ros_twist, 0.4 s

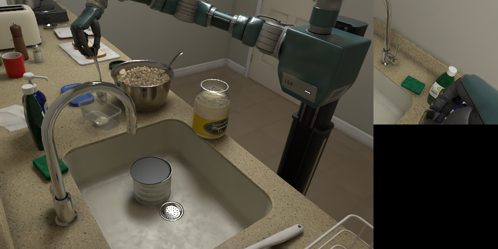R 634 -405 440, -1 32 -95, 96 26 7, 0, tips 19 40 123, 22 54 124, 4 55 125, -10 40 66, -21 39 59. Camera 942 525 824, -50 -66 -56, -82 57 7

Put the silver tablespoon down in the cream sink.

twist: {linear: {x: -0.011, y: 0.133, z: -0.020}, angular: {x: 0.16, y: 0.28, z: -0.19}}
gripper: {position: 0.000}
thumb: {thumb_x: 0.000, thumb_y: 0.000, thumb_z: 0.000}
index: {index_x: 0.000, index_y: 0.000, index_z: 0.000}
middle: {middle_x: 0.000, middle_y: 0.000, middle_z: 0.000}
ring: {ring_x: 0.000, ring_y: 0.000, ring_z: 0.000}
little: {little_x: 0.000, little_y: 0.000, little_z: 0.000}
